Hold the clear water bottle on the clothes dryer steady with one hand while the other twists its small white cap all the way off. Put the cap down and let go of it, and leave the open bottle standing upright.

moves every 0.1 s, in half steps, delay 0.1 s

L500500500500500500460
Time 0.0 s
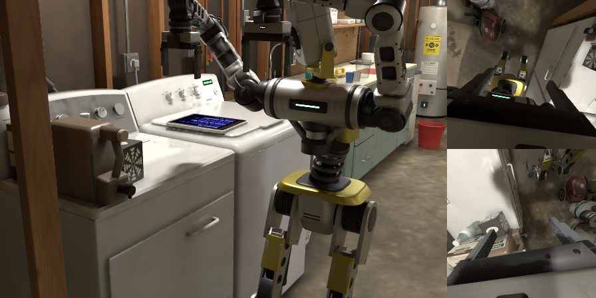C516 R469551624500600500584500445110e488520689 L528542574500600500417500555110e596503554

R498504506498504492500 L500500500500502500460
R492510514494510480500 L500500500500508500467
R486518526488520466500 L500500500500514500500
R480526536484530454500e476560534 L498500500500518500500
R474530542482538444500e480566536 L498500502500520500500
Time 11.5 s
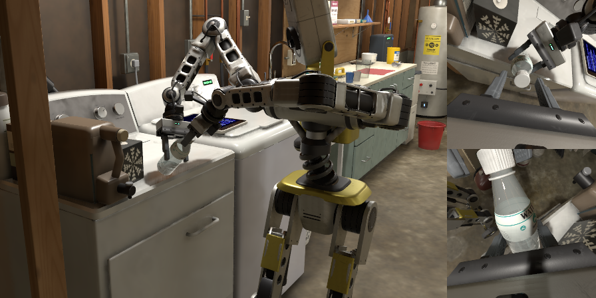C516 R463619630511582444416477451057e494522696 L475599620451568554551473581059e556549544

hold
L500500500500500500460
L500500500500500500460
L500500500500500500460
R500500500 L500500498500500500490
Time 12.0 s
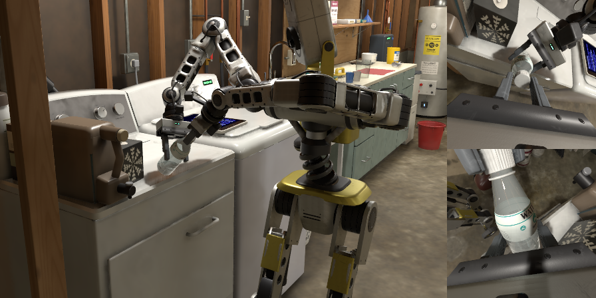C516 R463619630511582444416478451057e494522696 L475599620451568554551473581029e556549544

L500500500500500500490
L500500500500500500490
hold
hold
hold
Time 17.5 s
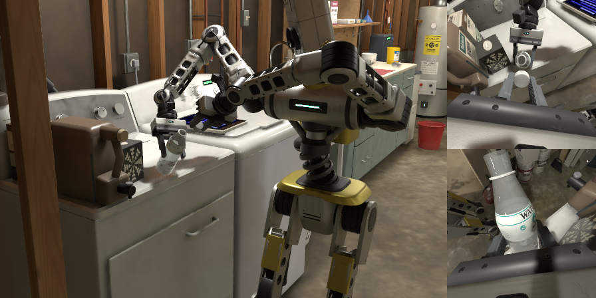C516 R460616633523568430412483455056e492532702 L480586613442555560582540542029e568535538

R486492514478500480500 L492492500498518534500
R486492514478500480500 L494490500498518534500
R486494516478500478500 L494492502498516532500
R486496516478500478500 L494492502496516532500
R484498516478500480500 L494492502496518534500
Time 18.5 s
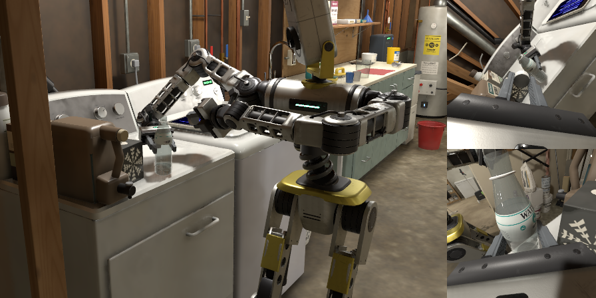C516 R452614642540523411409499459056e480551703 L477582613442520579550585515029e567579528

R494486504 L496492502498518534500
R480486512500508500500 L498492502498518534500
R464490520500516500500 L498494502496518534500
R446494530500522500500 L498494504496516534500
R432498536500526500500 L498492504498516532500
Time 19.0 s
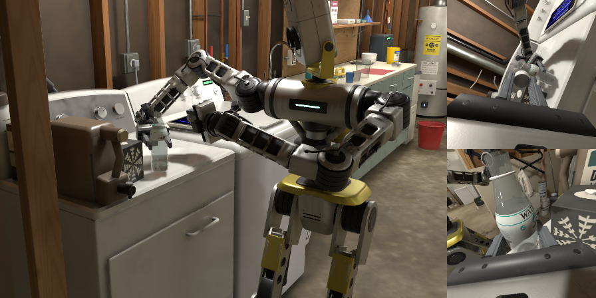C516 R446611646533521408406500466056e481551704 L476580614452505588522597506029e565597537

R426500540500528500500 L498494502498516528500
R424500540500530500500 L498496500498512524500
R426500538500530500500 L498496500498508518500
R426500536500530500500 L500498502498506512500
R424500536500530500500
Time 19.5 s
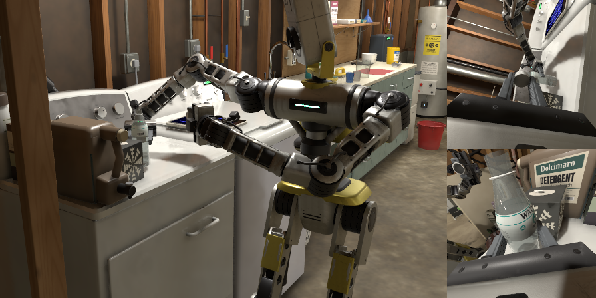C516 R426611656508521402400500492056e478556703 L476578614462497592500600503029e562601543

R422500534500530500500 L500498500
R420500522500530500500
R418500506500530500500
R422502482500528500500
R428500462500526500500
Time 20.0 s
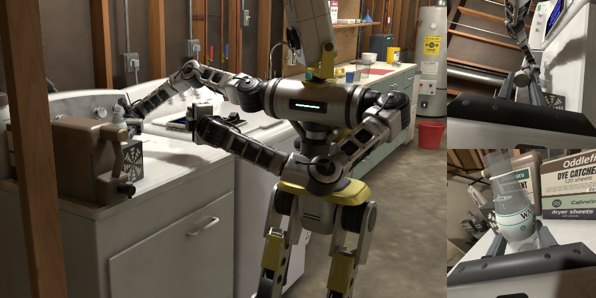C516 R404611662481521404402500520056e473561700 L476578614463497593499600503029e562601544

R432500450500524500500
R438500448500522500500
R446502452500518500500
R456502460500516502500
R468506470500512500500
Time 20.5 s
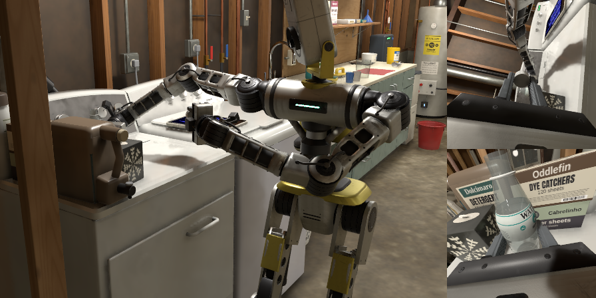C516 R387612650462521410408500538056e469563696 L476578614463497593499600503029e562601544

R480510482500508500500
R490512490
R498510496
R500506500
hold
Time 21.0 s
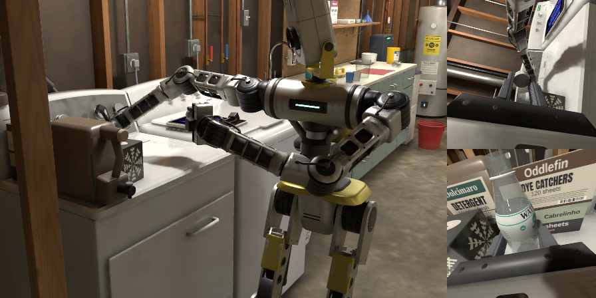C516 R384614646458520412410500543056e468564695 L476578614463497593499600503029e562601544

hold
R502500500500500500534
hold
hold
hold
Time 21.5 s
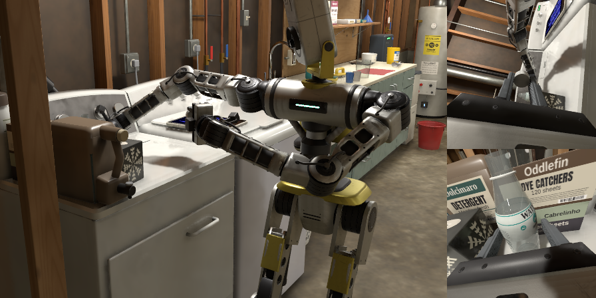C516 R384614646458520412410500543090e468564695 L476578614463497593499600503029e562601544

hold
hold
R500500502
R506494516
R516488532
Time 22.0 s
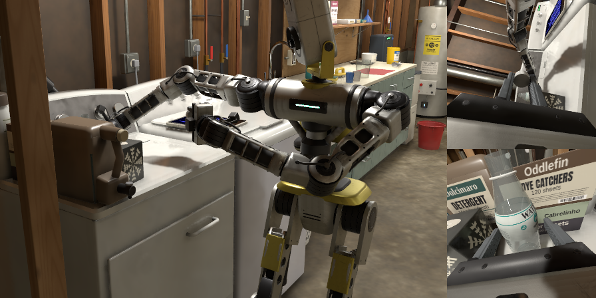C516 R384614647458520412410500543090e468564695 L476578614463497593499600503029e562601544

R526480554
R536474566500498500500
R554466566500494500500
R572460554498490500500
R590458526496484500500
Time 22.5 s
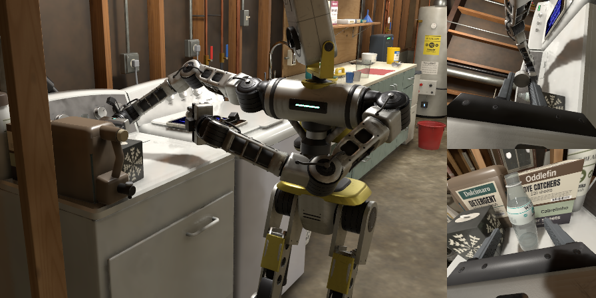C516 R395607662460520411409500541090e479556704 L476578614463497593499600503029e562601544

R600460497496480500500
R604462479496476500500
R606462471494474500500e548454512
R604462465494472500500
R602460459494470500500
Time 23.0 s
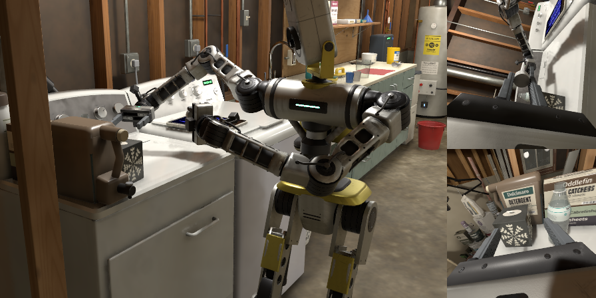C516 R422596660478516404403501522090e493544709 L476578614463497593499600503029e562601544

R600460453492468500500
R596462447492464500500
R592462444492462500500
R590464442492462500500e510480494
R590464440490462500500e506482494
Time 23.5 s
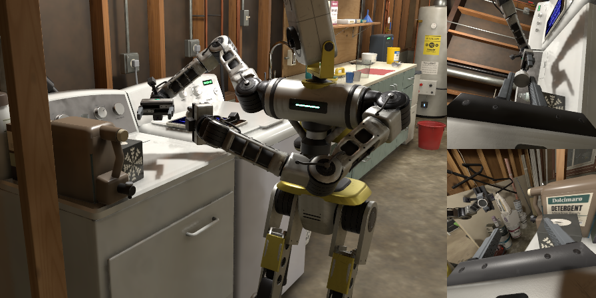C516 R448586646509510401400502491090e501537709 L476578614463497593499600503029e562601544

R588464438492464500500e506486494
R580472430494470500500e504490496
R572480422494476500500e496496496 L500500500
R554488424496486500500e488500496
R536496430498494500500
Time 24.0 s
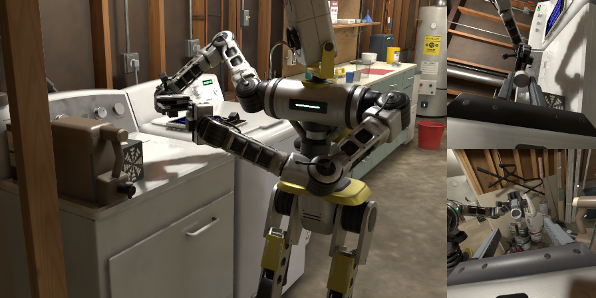C516 R470578627536504407407500464090e501535708 L476578614463497593499600503029e562601544

R526500440
R518502452
R512502466
R508502476
R504500488
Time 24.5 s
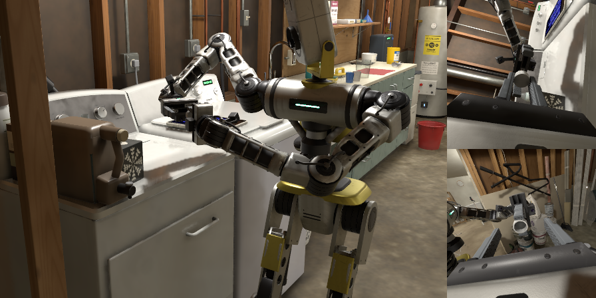C516 R476578614537503407407500463090e497537707 L476578614463497593499600503029e562601544

hold
hold
hold
R502500500500500500460
R504500502500500500460
R504500502500500500460
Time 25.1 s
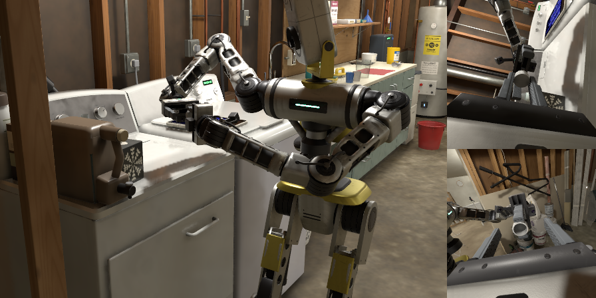C516 R476578613537503407407500463072e498536707 L476578614463497593499600503029e562601544

R502500500500500500460
R500500500500500500460
R500500500500500500490
R500500500500500500490
R500500500500500500490
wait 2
L500500500500500500540
hold
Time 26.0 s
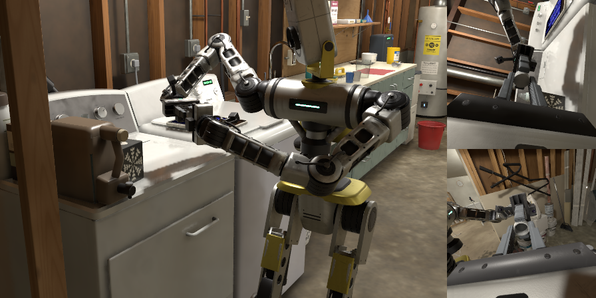C516 R477578613537503407407500463029e498536707 L476578614463497593499600503029e562601544

hold
hold
hold
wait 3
R496500510 L502500494
R490500526 L506500484
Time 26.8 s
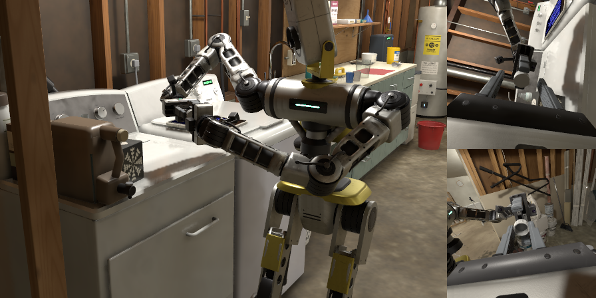C516 R476578614537503407407500463029e498536708 L476578614463497593499600503069e562601543

R480502542504500502500 L512502470
R472506556512500504500 L518502456
R468510558520500508500e516468488 L522502446
R468516552528500512500 L522502442
R466520544534500512500 L520502446
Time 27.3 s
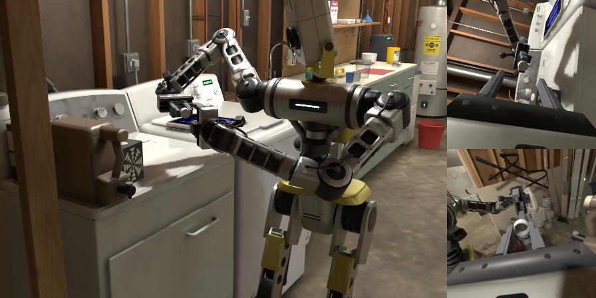C516 R469581628536519409407500463029e503530706 L481579602463497593499600503069e569602537

R468520538534500512500 L518502458
R470522536534500514500 L514502468
R470524534534500514500 L508502478
R468524534534500514500 L504500486
R468526536534500514500e494470470 L502500494
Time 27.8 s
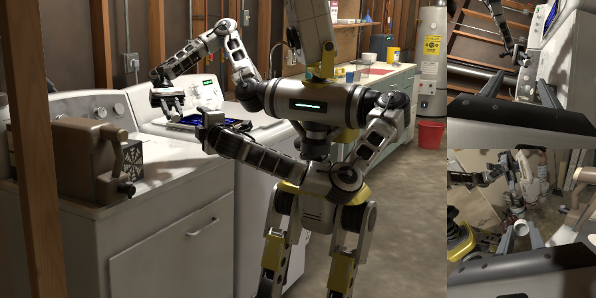C516 R460587638532551420407500463029e503522700 L484579593463497593499600503069e573603534

R470528536534500514500e494476474
R470532536534500514500e494490488
R470538538534500514500e494502498
R468542540534500514500e490504500
R468546540532500514500e484498490
